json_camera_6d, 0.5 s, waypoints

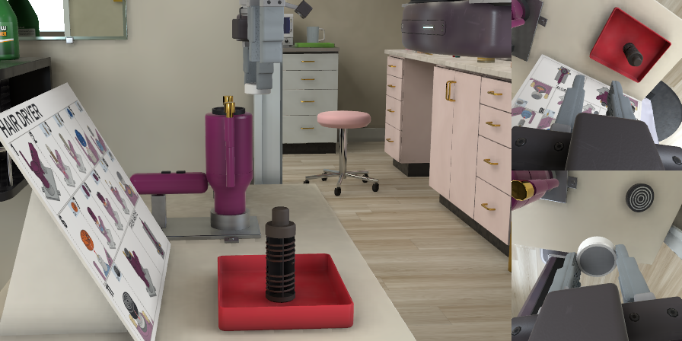R 4 -165 1403, 0 98 20, -41 -18 89, 45. L 13 -158 1022, 0 98 21, 36 19 -91, 30. Base. Camera 361, 0 -98 -20
{"right": {"position": [0.004, -0.165, 1.403], "rotation": [-0.911, 0.080, -0.404, -0.412, -0.183, 0.893], "gripper": 0.045}, "left": {"position": [0.013, -0.158, 1.022], "rotation": [0.933, -0.076, 0.352, 0.360, 0.195, -0.912], "gripper": 0.030}, "base": [0.000, 0.000, 0.000]}

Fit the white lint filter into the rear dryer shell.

{"right": {"position": [-0.036, -0.171, 1.288], "rotation": [-0.760, 0.123, -0.638, -0.649, -0.145, 0.746], "gripper": 0.037}, "left": {"position": [0.016, -0.155, 1.011], "rotation": [0.933, -0.075, 0.351, 0.359, 0.185, -0.915], "gripper": 0.030}, "base": [0.000, 0.000, 0.000]}
